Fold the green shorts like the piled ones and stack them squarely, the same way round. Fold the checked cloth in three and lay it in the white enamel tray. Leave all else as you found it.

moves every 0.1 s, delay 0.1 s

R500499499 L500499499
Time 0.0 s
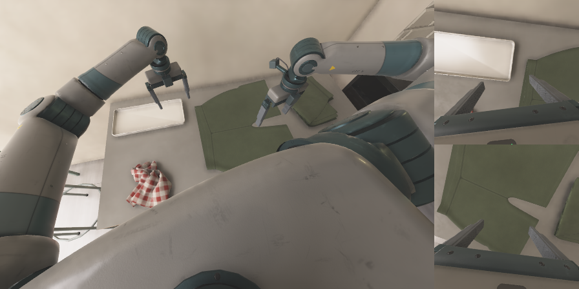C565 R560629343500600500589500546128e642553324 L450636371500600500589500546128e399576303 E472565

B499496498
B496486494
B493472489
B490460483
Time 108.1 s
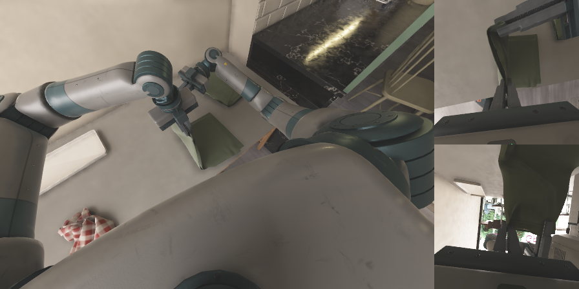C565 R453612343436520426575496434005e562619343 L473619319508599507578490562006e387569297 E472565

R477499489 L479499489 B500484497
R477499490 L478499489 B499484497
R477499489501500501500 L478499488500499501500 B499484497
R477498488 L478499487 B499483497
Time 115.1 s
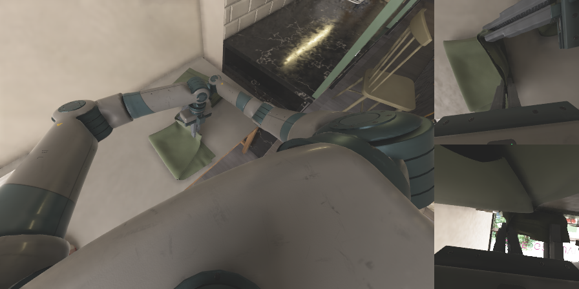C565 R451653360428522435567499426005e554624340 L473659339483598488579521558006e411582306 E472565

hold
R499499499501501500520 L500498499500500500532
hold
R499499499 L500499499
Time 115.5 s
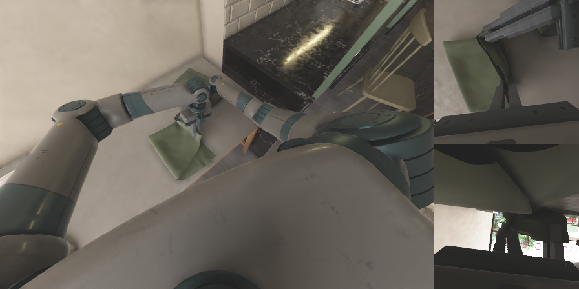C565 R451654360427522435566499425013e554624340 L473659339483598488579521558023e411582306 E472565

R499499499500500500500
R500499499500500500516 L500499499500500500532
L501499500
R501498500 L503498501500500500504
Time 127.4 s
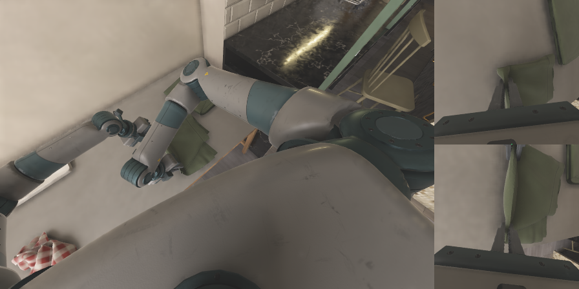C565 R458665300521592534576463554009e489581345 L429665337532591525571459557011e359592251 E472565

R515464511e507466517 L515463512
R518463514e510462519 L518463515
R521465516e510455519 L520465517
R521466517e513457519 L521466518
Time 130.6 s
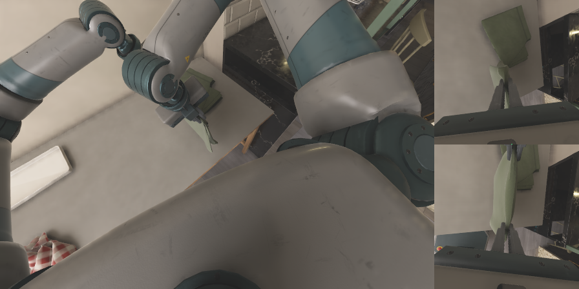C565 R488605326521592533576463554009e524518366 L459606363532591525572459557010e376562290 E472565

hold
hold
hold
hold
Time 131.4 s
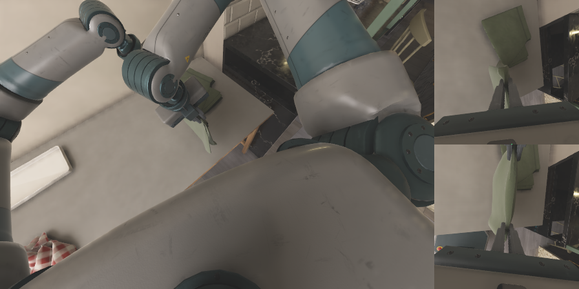C565 R488605326521592533576463554009e524518366 L459606363532591525572459557010e376562290 E472565

hold
hold
hold
hold
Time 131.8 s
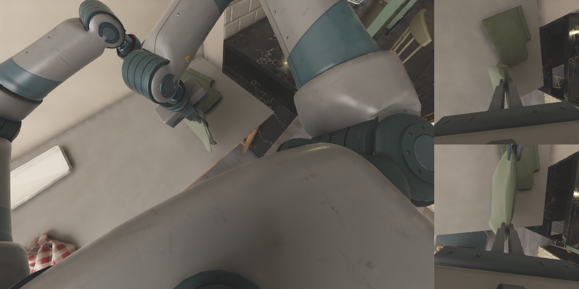C565 R488605326521592533576463554009e524518366 L459606363532591525572459557010e376562290 E472565

hold
hold
hold
hold
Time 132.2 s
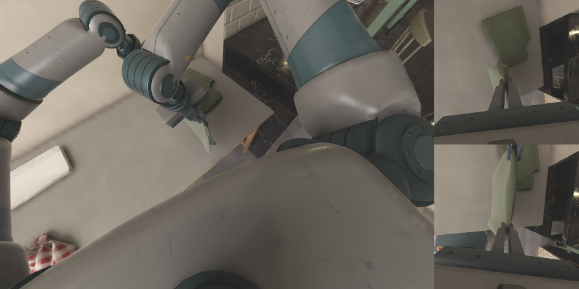C565 R488605326521592533576463554009e524518366 L459606363532591525572459557010e376562290 E472565

hold
hold
hold
hold
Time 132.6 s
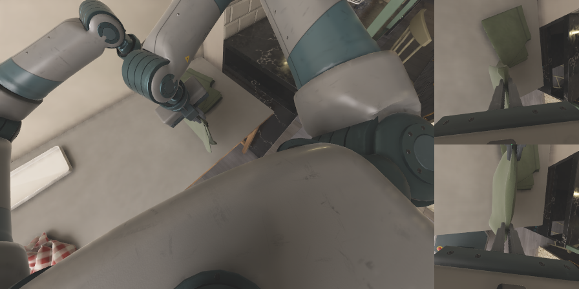C565 R488605326521592533576463554009e524518366 L459606363532591525572459557010e376562290 E472565

hold
hold
hold
hold
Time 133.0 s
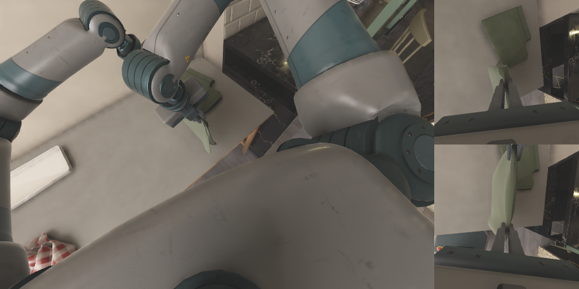C565 R488605326521592533576463554009e524518366 L459606363532591525572459557010e376562290 E472565

hold
hold
hold
hold
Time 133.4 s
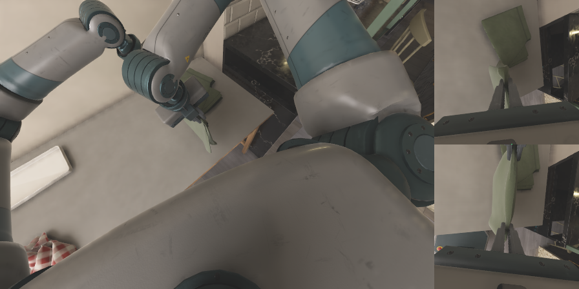C565 R488605326521592533576463554009e524518366 L459606363532591525572459557010e376562290 E472565

B501500499
B508498491
B520494477
B531490465
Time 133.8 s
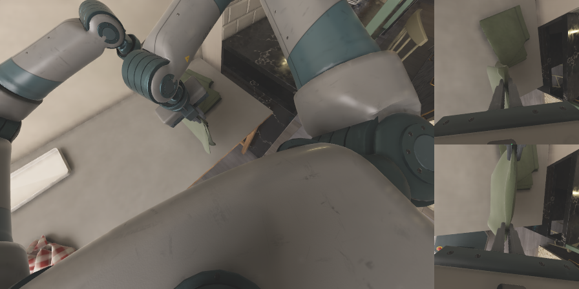C564 R487605326521592534576463554009e523519367 L459605364532591526571459557010e376562290 E472565

B538488458
B538488458
B533490463
B522493474
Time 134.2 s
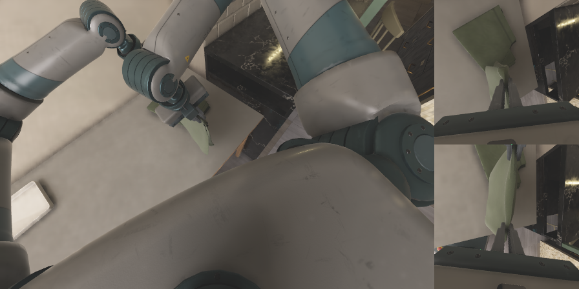C565 R488606326521592533576464554009e523519363 L459607363532592524571460557010e376562285 E472565

hold
hold
hold
hold
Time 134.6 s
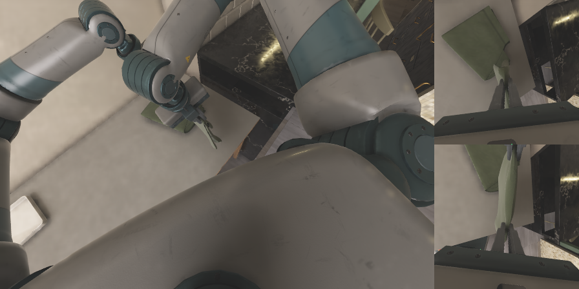C565 R488605325521592534576463554009e523518366 L459606363532591525572459557010e376562290 E472565

hold
hold
hold
hold
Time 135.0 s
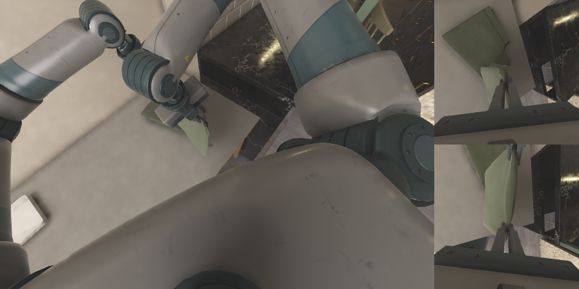C565 R487606326521592533576463554009e524519366 L459606363532591525571459557010e376562290 E472565

hold
hold
hold
hold
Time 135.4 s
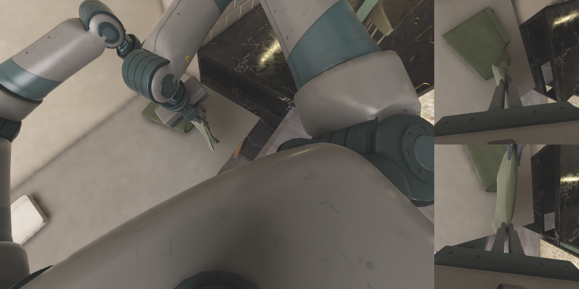C565 R488605326521592533576463554009e524519366 L459606363532591525571459557010e376562290 E472565

hold
hold
hold
hold
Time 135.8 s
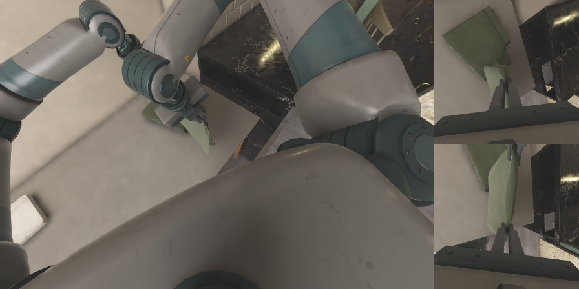C565 R488605326521592533576463554009e524518366 L459606363532591525571459557010e376562290 E472565

hold
hold
hold
hold
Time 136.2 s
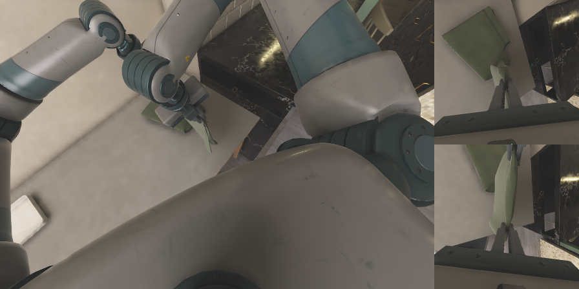C565 R488605326521592533576463554009e524518366 L459606363532591525571459557010e376562290 E472565

hold
hold
hold
hold
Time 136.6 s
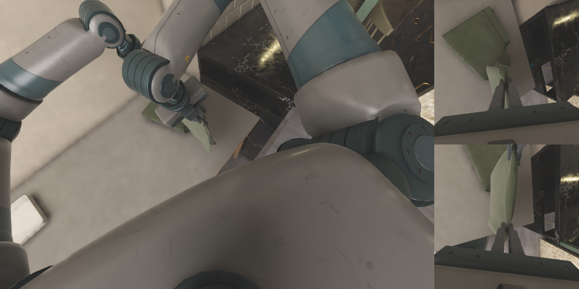C565 R488605326521592533576463554009e524518366 L459606363532591525572459557010e376562290 E472565

hold
hold
hold
hold
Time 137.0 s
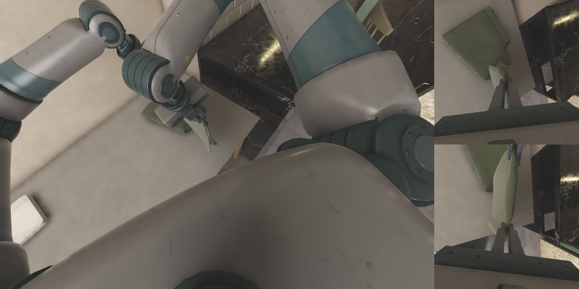C565 R488605326521592533576463554009e524518366 L459606363532591525571459557010e376562290 E472565

hold
hold
hold
hold
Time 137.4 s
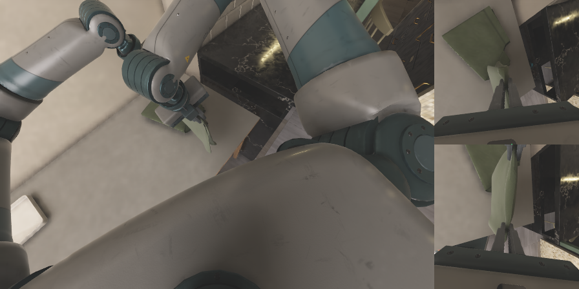C565 R488605326521592533576463554009e524518366 L459606363532591525572459557010e376562290 E472565

hold
hold
hold
hold
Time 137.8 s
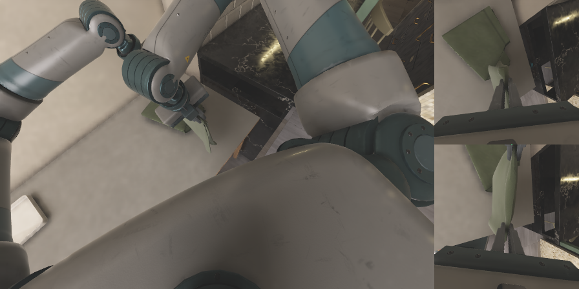C565 R488605326521592533576463554009e524518366 L459606363532591525571459557010e376562290 E472565

hold
hold
hold
hold
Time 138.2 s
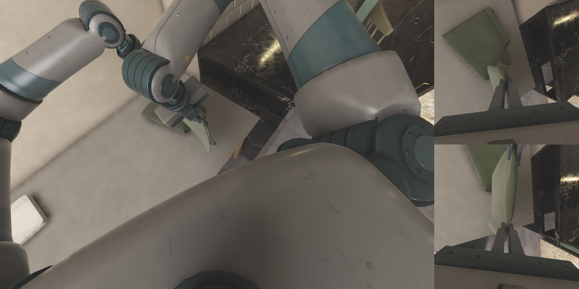C565 R488605326521592533576463554009e524518366 L459606363532591525571459557010e376562290 E472565

hold
hold
hold
hold
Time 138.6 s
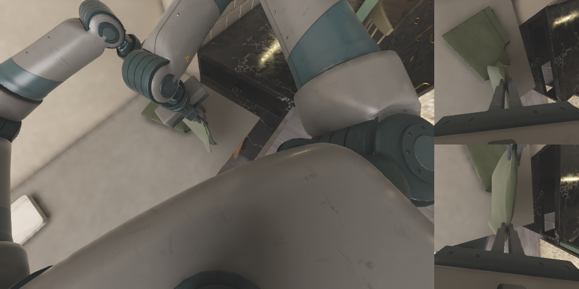C565 R488605326521592533576463554009e524518366 L459606363532591525571459557010e376562290 E472565

hold
hold
hold
hold
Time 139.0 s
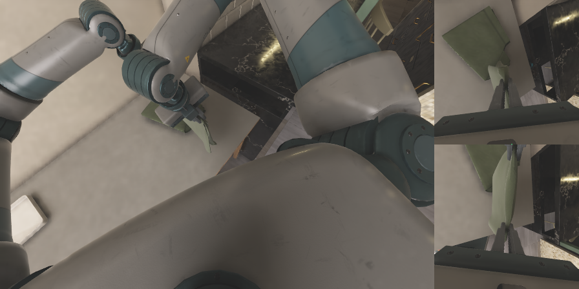C565 R488605326521592533576463554009e524518366 L459606363532591525571459557010e376562290 E472565

hold
hold
hold
hold
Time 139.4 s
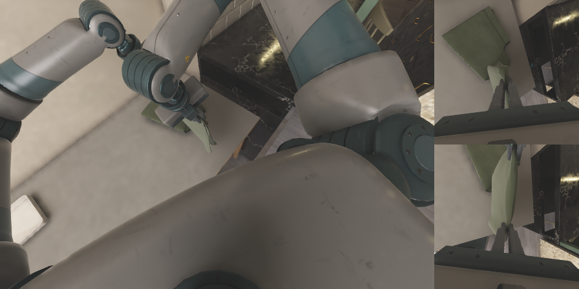C565 R488605326521592533576463554009e524518366 L459606363532591525571459557010e376562290 E472565

hold
hold
hold
hold
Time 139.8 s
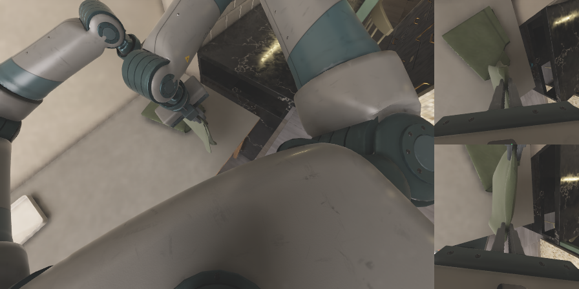C565 R488605326521592533576463554009e524518366 L459606363532591525571459557010e376562290 E472565

hold
hold
hold
hold
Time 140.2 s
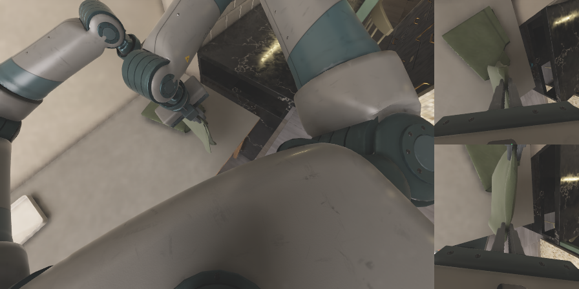C565 R488605326521592533576463554009e524518366 L459606363532591525571459557010e376562290 E472565

R500499500 L500499500
R499499506501499499500 L498499505501499500500
R498498515502498499500 L495498512502497499500
R497497526503496498500 L490497520503495498500
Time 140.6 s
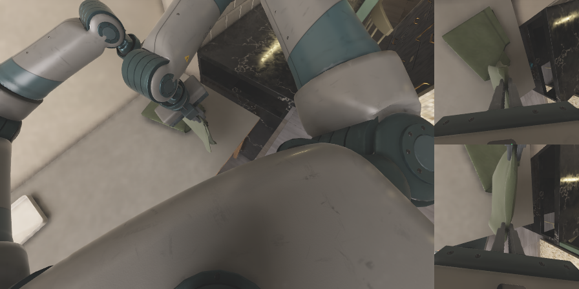C565 R487605328521592534575462554009e524519366 L458606365532591526571459557010e376562290 E472565

R496497534504495498500 L487497527504494498500
R495497539505494497500 L485497531504493497500
R495497541505494497500 L485496533505493497500
R494497541505493497500 L485496533505492497500
